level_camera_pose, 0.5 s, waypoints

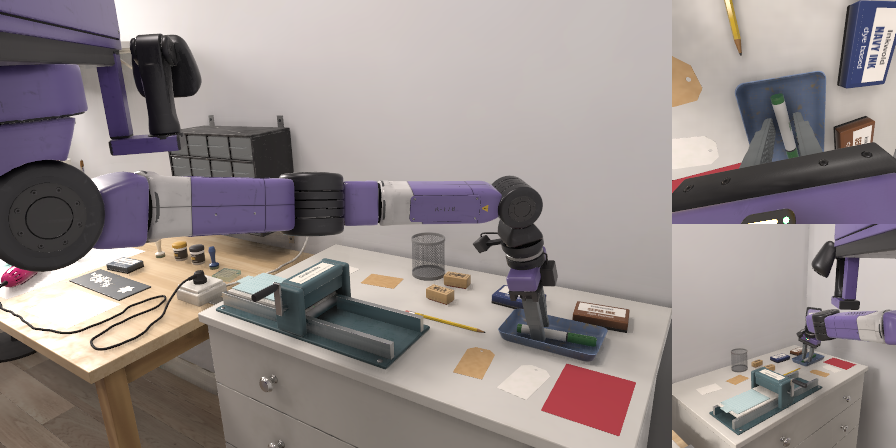R 349 487 857, 25 96 9, 49 -21 85, 28. Camera 512, -2 29 96, 100 6 0
R587622464525596509549479585028

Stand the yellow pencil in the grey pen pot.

R585617465525596509549479585040
